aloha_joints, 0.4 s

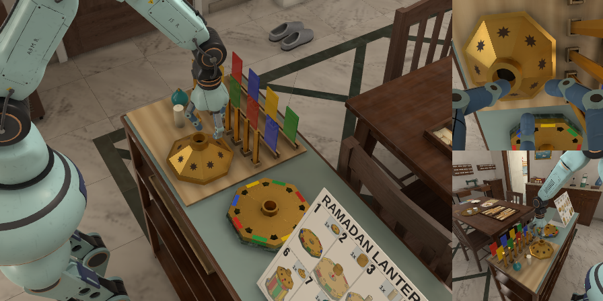R joints 11 26 111 1 37 23, 447 -87 134, 0 0 -100, 82 -57 0, 45, tips 0 -31 147, 26 16 147, -26 15 147. Torso joints 310. Base. Camera 29 -915 1052, 33 59 -74, 87 -50 -1
[0.188, 0.461, 1.944, 0.025, 0.646, 0.400, 0.32, 0.000, -0.031, 0.147, 0.026, 0.016, 0.147, -0.026, 0.015, 0.147, 0.310, 0.000, 0.000, 0.000]

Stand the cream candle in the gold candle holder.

[-0.066, 0.428, 2.018, -0.005, 0.610, 0.408, 0.32, 0.000, -0.031, 0.147, 0.027, 0.015, 0.147, -0.027, 0.015, 0.147, 0.310, 0.000, 0.000, 0.000]
